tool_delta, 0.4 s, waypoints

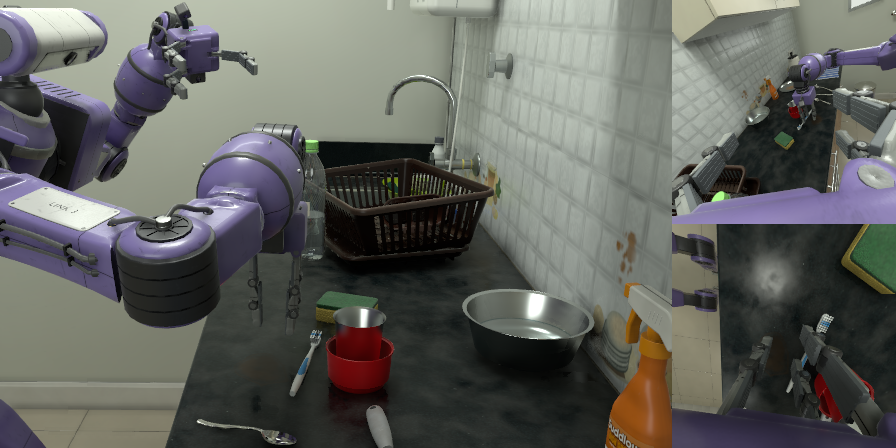R -78 436 1024, 0 100 0, 100 0 -1, 36. L -209 121 1380, 51 27 -81, -86 12 -50, 128. Camera 505, 1 28 96, 100 -3 0

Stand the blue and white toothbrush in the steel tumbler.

R503514500500500505500 L500500500
